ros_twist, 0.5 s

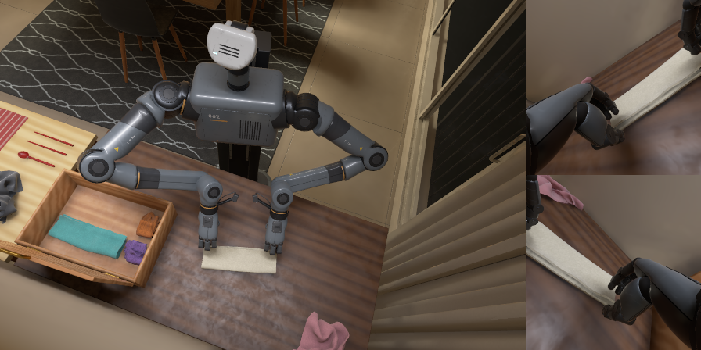R 420 -55 874, 7 -1 -100, 100 -1 7, 31, tips 16 24 124, 26 70 125, 6 71 125, -15 71 121. L 418 155 875, 6 -1 -100, -100 1 -6, 31, tips 17 -23 124, 26 -70 125, 6 -71 125, -15 -71 121. Base. Camera 752 59 2074, -45 4 -89, -6 100 8

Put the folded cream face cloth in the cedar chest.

right_twist: {linear: {x: 0.021, y: 0.009, z: 0.025}, angular: {x: 0.00, y: 0.02, z: 0.00}}
right_gripper: {position: 0.031}
right_thumb: {thumb_x: 0.000, thumb_y: 0.000, thumb_z: 0.000}
right_index: {index_x: 0.000, index_y: 0.000, index_z: 0.000}
right_middle: {middle_x: 0.000, middle_y: 0.000, middle_z: 0.000}
right_ring: {ring_x: 0.000, ring_y: 0.000, ring_z: 0.000}
left_twist: {linear: {x: 0.019, y: -0.011, z: 0.025}, angular: {x: 0.00, y: 0.01, z: 0.00}}
left_gripper: {position: 0.031}
left_thumb: {thumb_x: 0.000, thumb_y: 0.000, thumb_z: 0.000}
left_index: {index_x: 0.000, index_y: 0.000, index_z: 0.000}
left_middle: {middle_x: 0.000, middle_y: 0.000, middle_z: 0.000}
left_ring: {ring_x: 0.000, ring_y: 0.000, ring_z: 0.000}
cmd_vel: {linear: {x: 0.000, y: 0.000}, angular: {z: 0.000}}
